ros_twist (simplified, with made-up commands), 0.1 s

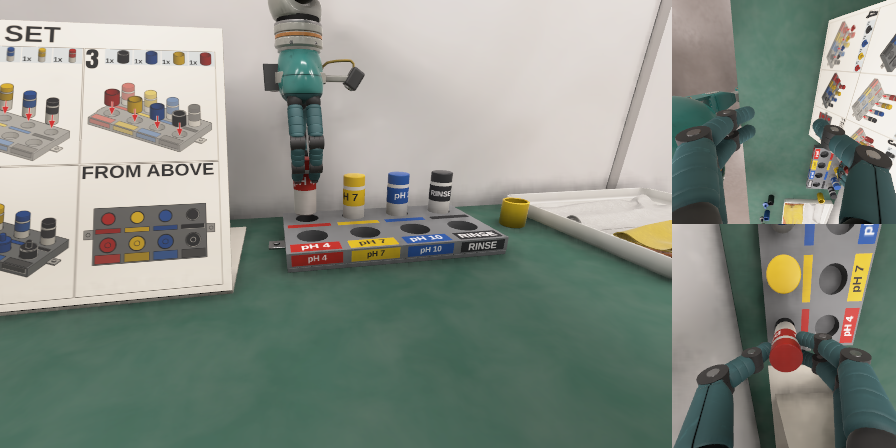R 646 -70 917, 0 -1 -100, -100 0 0, 24, tips 0 -20 145, 12 21 146, -12 20 146. L 369 249 1152, 0 1 -100, 100 -1 0, 64, tips 0 41 145, 12 -40 147, -12 -40 147. Base. Head -12 20. Camera 193 -19 1000, 92 -20 -34, -21 -98 0

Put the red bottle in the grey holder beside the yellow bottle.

right_twist: {linear: {x: -0.003, y: -0.010, z: -0.016}, angular: {x: -0.11, y: -0.06, z: 0.00}}
right_gripper: {position: 0.009}
right_thumb: {thumb_x: 0.000, thumb_y: 0.000, thumb_z: 0.000}
right_index: {index_x: 0.000, index_y: 0.000, index_z: 0.000}
right_middle: {middle_x: 0.000, middle_y: 0.000, middle_z: 0.000}
left_twist: {linear: {x: 0.000, y: 0.000, z: 0.000}, angular: {x: 0.00, y: 0.00, z: 0.00}}
left_gripper: {position: 0.065}
left_thumb: {thumb_x: 0.000, thumb_y: 0.000, thumb_z: 0.000}
left_index: {index_x: 0.000, index_y: 0.000, index_z: 0.000}
left_middle: {middle_x: 0.000, middle_y: 0.000, middle_z: 0.000}
cmd_vel: {linear: {x: 0.000, y: 0.000}, angular: {z: 0.00}}
head: {pan: 0.00, tilt: 0.00}
